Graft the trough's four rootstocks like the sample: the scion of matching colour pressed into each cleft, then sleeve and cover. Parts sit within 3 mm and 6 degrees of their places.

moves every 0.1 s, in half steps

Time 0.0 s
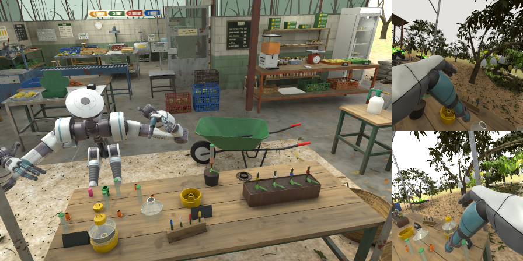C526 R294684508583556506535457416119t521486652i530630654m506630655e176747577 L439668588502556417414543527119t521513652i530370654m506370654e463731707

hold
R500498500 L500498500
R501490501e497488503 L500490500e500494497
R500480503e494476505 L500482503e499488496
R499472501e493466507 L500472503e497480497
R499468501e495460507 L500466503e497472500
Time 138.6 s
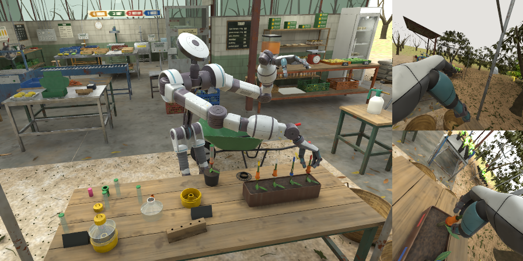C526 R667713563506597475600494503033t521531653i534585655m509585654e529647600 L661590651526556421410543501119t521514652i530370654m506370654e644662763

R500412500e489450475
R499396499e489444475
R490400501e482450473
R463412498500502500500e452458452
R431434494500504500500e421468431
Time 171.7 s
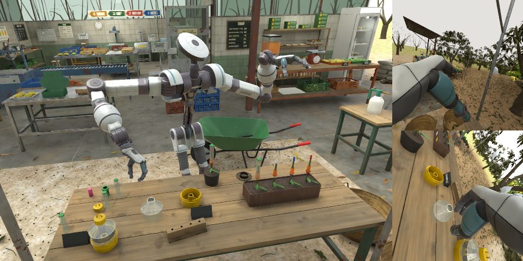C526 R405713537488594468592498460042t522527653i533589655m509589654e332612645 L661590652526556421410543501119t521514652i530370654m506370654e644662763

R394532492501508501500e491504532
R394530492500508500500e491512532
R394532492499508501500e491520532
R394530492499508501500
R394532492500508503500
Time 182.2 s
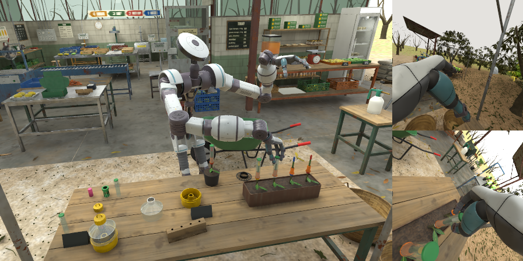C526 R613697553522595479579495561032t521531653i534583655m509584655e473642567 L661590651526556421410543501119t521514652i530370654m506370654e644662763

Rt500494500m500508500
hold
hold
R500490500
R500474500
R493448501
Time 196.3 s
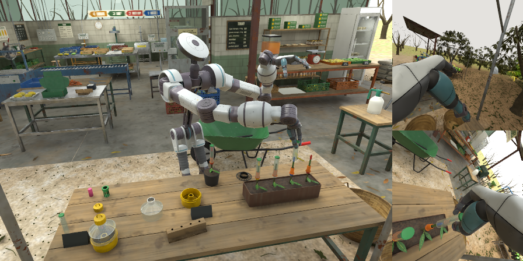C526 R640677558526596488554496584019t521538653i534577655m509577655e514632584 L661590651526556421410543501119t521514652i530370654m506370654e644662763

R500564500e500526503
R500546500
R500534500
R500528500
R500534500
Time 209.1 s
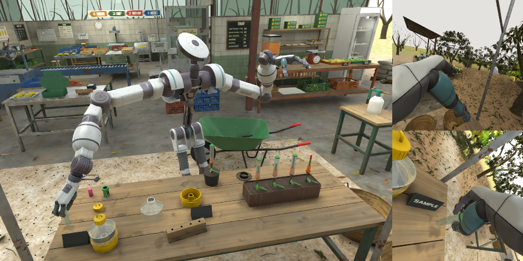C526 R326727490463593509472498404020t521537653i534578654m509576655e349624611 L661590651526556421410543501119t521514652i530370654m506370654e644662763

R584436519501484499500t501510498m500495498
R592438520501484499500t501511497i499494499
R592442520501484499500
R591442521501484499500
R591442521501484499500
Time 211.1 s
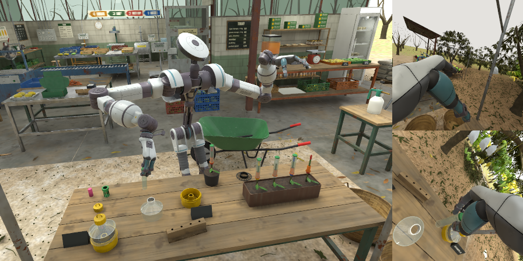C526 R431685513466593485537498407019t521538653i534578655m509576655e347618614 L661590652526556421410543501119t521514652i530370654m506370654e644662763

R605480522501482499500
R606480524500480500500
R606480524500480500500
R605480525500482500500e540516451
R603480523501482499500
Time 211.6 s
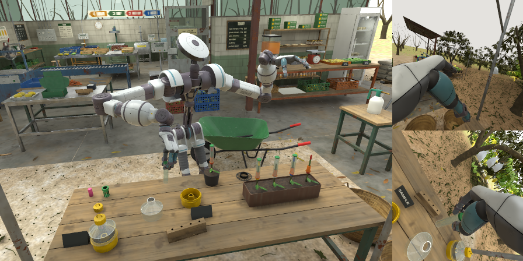C526 R458680519469593479552498415019t521538653i534578655m509576655e356623602 L661590651526556421410543501119t521514652i530370654m506370654e644662763

R606478524501480499500
R606478524501480499500
R605480522500480500500
R605480522500482500500
R606480524499482499500e565508450
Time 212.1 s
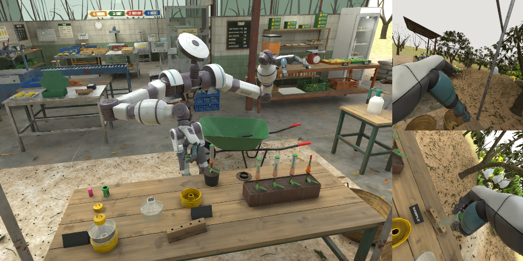C526 R487675525473593475566499425019t521538653i534578655m509576655e371628588 L661590651526556421410543501119t521514652i530370654m506370654e644662763

R606480524499480499500
R603478523500480500500
R603484526501480499500
R606480524500480497500
R605478522499482499500e581502458
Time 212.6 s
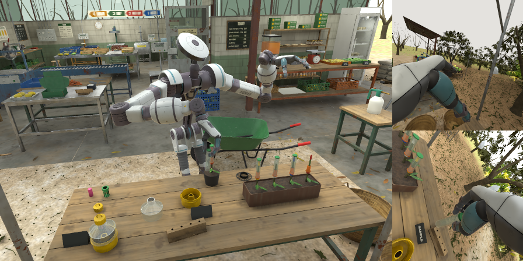C526 R515669531479593470579498438019t521538653i534578655m509576655e390630576 L661590651526556421410543501119t521514652i530370654m506370654e644662763

R605480522500482500500t502510498i498494498e582498460
R603480523500480500500e583498464
R603480523500480500500e584500468
R603478523499480499500e585498473
R605478522500480497500e588498476
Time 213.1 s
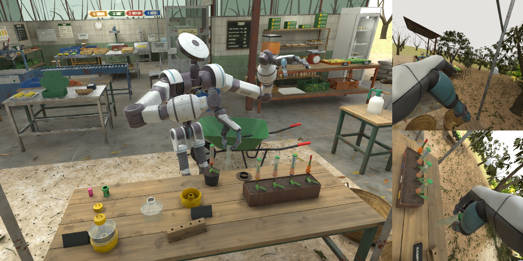C526 R543664536484593467588498453019t522537653i533578655m509576654e413630567 L661590651526556421410543501119t521514652i530370654m506370654e644662763

R603482523501480499500e589498480
R605482525500480500500e590496482
R606478524499480499500e592492486
R606482524499482499500e590494490
R605478522499482499500
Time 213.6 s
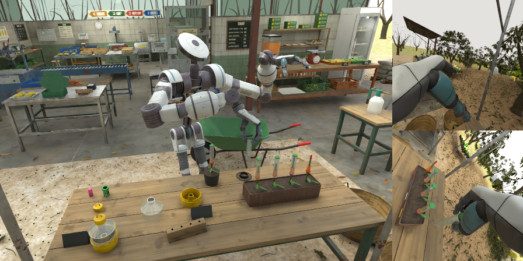C526 R571659542490593465595498469019t522537653i533578655m509576654e437628562 L661590651526556421410543501119t521514652i530370654m506370654e644662763

R603478523499480499500
R603480523500480497500
R603480523500480497500e589488504
R603480523499480499500e590484508
R603480523499480499500e591486513
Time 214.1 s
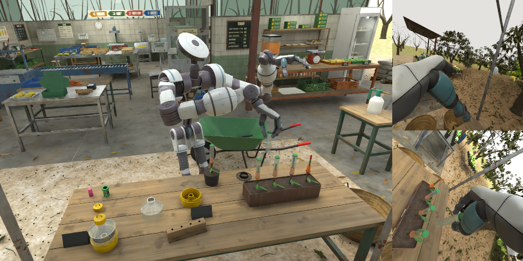C526 R596654548496593464599498485019t522537653i533578655m509576654e462626563 L661590651526556421410543501119t521514652i530370654m506370654e644662763

R605480522499480499500e591490516
R605486522500478497500e589492520
R603496523500476497500
R602502522499480499500
R595512520499484499500
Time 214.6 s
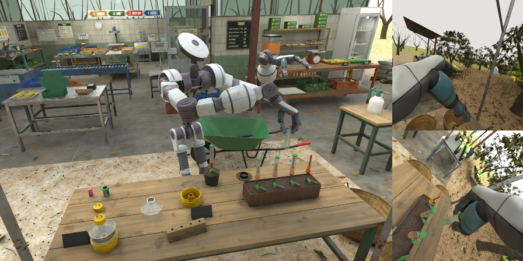C526 R627652554504593464600498505019t522537653i533578655m509576654e486624569 L661590651526556421410543501119t521514652i530370654m506370654e644662763

R562510512
R522504504
hold
hold
hold
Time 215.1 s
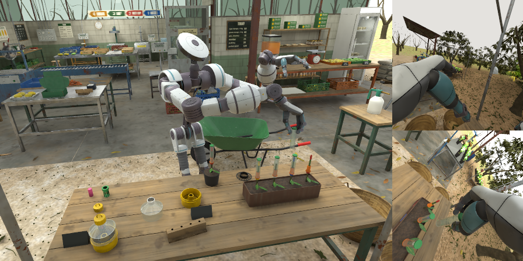C526 R632652555505593464600497507019t522537653i533578655m509576654e493624572 L661589651526556421410543501119t521514652i530370654m506370654e644662763

hold
R545516508500492500500
R585530518500486500500e577504536
R606540526500482500500e595506550
R605536522500482500500e594508555
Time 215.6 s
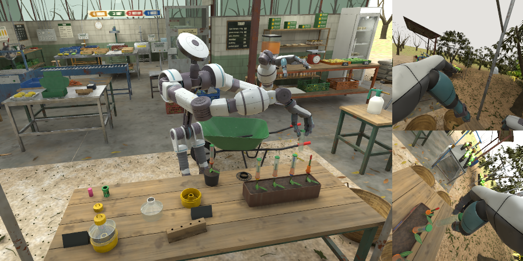C526 R649659559508593465598498517019t522537653i533578655m509576654e506625578 L661590651526556421410543501119t521514652i530370654m506370654e644662763

R599534522499482499500e595510563
R588534521499484499500e587500562
R567524516499486499500e566482551
R545516508499492499500t501511497m500497499e546478537
R522508504499496499500e522488518
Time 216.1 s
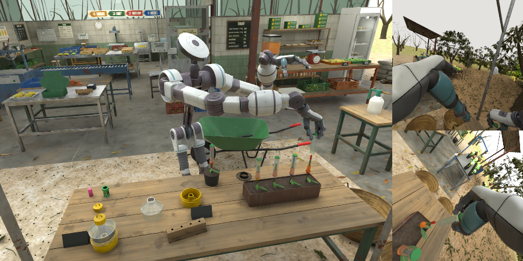C526 R667665563512593466596498528019t522537653i533578655m509576654e526624592 L661590652526556421410543501119t521514652i530370654m506370654e644662763

hold
hold
hold
hold
hold
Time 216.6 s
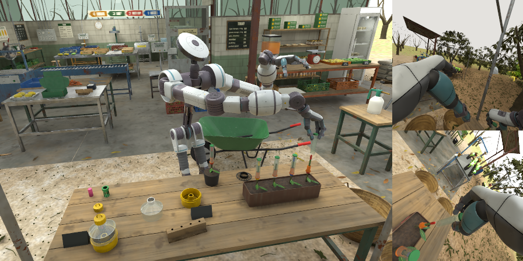C526 R667666562513593466596497529019t521537653i533578655m509576655e526623593 L661590651526556421410543501119t521514652i530370654m506370654e644662763

R503498503
hold
hold
hold
R499508499504500502500
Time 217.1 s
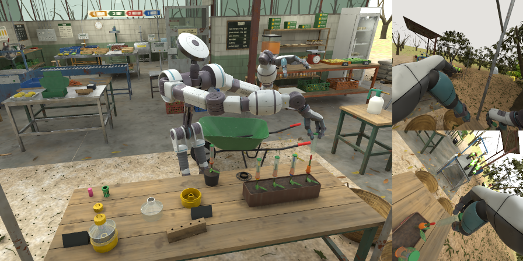C526 R667665563513593466596497529019t521537653i533578655m509576655e527623593 L661590651526556421410543501119t521514652i530370654m506370654e644662763

R499518499508500501500e503500503
R499532499508500501500e501500501
R497544497504500502500e500510500
R499564499e501530501
R500578500e500542503
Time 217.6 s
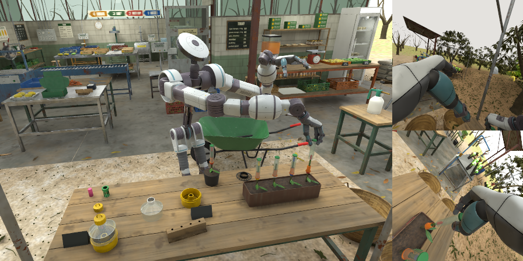C526 R667678563512595470596497529019t521537653i533578655m509576655e527626594 L661590651526556421410543501119t521514652i530370654m506370654e644662763

R500568500e500536503
R500552500
R500538500
R499534501
R500532500
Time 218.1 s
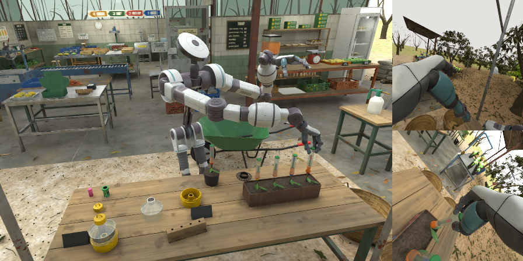C526 R667690563512595470596497529019t521537653i533578655m509576655e527634595 L661590652526556421410543501119t521514652i530370654m506370654e644662763

R500538500
R501538501
R500528500t500508498i500496499
R500516500t500503500i500498500m500499500
R500508500t500499500i500501500m500501500
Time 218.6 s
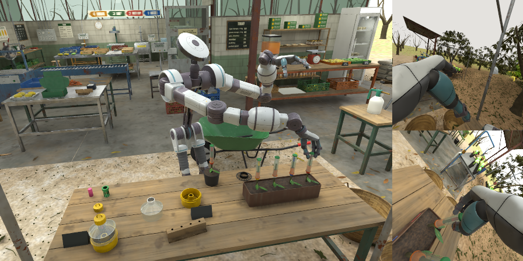C526 R667697563512595470596497529021t521537654i534578655m509577655e528638596 L661590651526556421410543501119t521514652i530370654m506370654e644662763

hold
Rt500499500i500501500m500501500
Ri500501500m500501500
Rt500497500i500503500m500503500
Rt501493500i500507500m500508500
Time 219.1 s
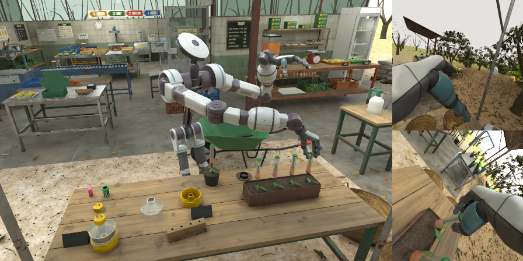C526 R667697563512595470596497529024t521535654i534580655m509579655e528638596 L661590651526556421410543501119t521514652i530370654m506370654e644662763

Rt501491500i500509500m500511500
Rt500494500
hold
hold
R497500500
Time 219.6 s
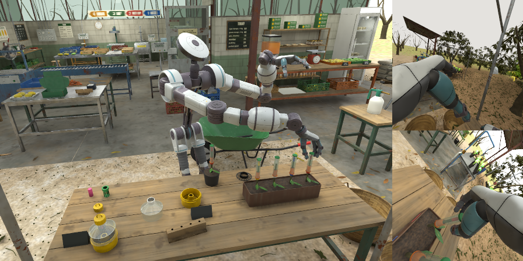C526 R667697563512595470596497529042t521527654i534589655m509590655e528638596 L661590651526556421410543501119t521514652i530370654m506370654e644662763

hold
R499500499
hold
hold
R500484500
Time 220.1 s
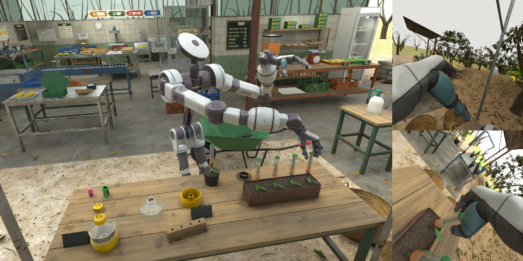C526 R667697563512595470596497529042t521527654i534589655m509590655e528638596 L661590651526556421410543501119t521514652i530370654m506370654e644662763

R499464501
R494436502t500496500i500504500m500503500e486462481
R483420507m500504500e475454469
R459416520e447454448
R437426534e423460437
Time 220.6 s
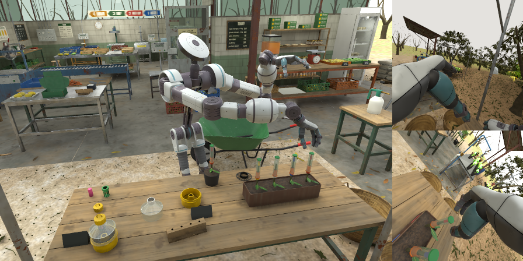C526 R663681565512595470596497529049t521524654i534593655m509593655e521629589 L662590652526556421410543501119t521514652i530370654m506370654e644662763

R425438536e417466437
R428442534e427470447
R447460528e445478465
R466472519
R484488512
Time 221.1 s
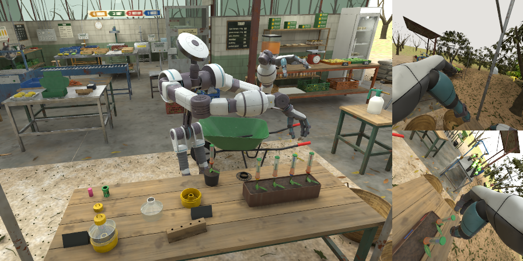C526 R647667573512594470596497529050t521523654i534593655m509593655e504622577 L661590651526556421410543501119t521514652i530370654m506370654e644662763

hold
hold
hold
hold
hold
